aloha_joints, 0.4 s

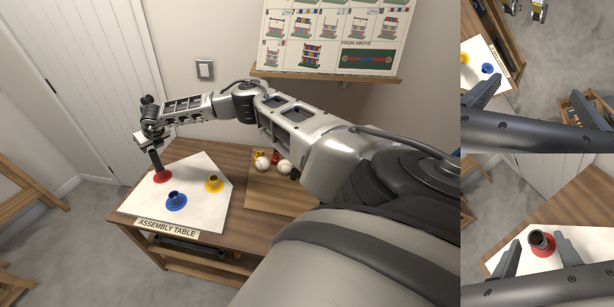R joints 89 26 -105 66 -111 48 47, 677 -163 209, 59 6 -81, 10 -100 0, 53. L joints 160 40 -112 100 -35 107 -122, 292 178 570, 0 0 -100, 0 100 0, 110. Torso joints 483. Base. Head -43 40. Camera 102 -58 585, 56 -52 -64, -68 -73 0
[2.787, 0.704, -1.955, 1.750, -0.613, 1.873, -2.125, 1.00, 1.552, 0.458, -1.826, 1.151, -1.938, 0.830, 0.814, 0.48, 0.483, 0.000, 0.000, 0.000, -0.751, 0.699]

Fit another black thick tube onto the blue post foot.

[2.787, 0.705, -1.955, 1.750, -0.613, 1.873, -2.126, 1.00, 1.581, 0.674, -1.849, 1.388, -2.036, 0.900, 0.992, 0.48, 0.483, 0.000, 0.000, 0.000, -0.749, 0.699]
